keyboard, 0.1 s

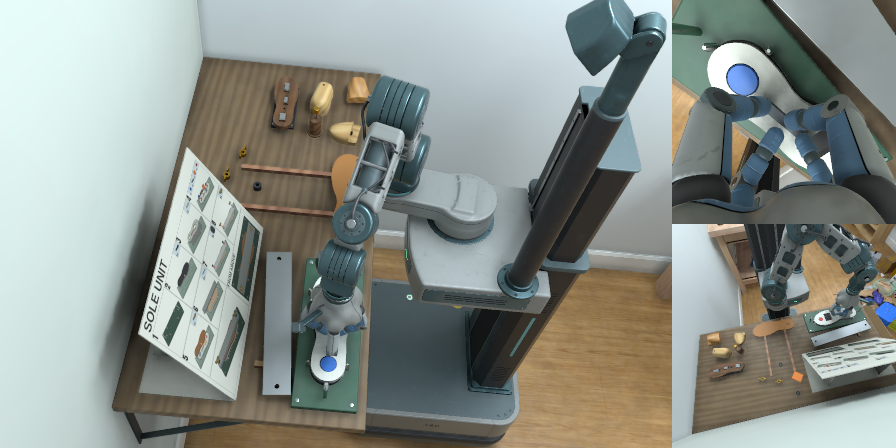R 81 1307 670, 0 100 0, 6 0 100, 47, tips 0 -33 156, 14 0 150, 0 33 157, -13 0 150. Base. Camera 1357, 5 81 58, 100 -7 0

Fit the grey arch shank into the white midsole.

> x15 thumb 0 -1 0 index 3 0 1 middle 0 2 0 ring -3 0 1
